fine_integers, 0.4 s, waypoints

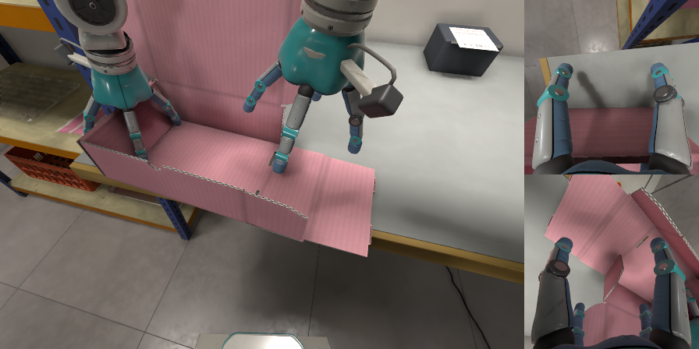R 401 -43 887, 9 10 -99, 38 92 12, 126, tips 0 -73 123, 73 0 123, 0 74 123, -72 0 124. L 490 240 804, 8 19 -98, 89 42 15, 126, tips 0 73 123, 73 0 123, 0 -76 122, -73 0 123. Base. Head 1 51. Camera 150 1 1091, 63 2 -78, 2 -100 0
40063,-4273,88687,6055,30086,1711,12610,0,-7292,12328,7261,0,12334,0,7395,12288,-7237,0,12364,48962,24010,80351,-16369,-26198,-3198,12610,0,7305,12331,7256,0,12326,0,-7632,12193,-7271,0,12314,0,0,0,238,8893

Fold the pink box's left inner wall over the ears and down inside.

38993,-6443,87582,-3636,29487,2691,12610,0,-7311,12297,7321,0,12276,0,7314,12293,-7339,0,12285,48893,24212,79132,-16201,-26037,-3758,12091,0,7295,12336,7245,0,12346,0,-5680,12772,-7430,0,12246,15,1,-1,236,8888
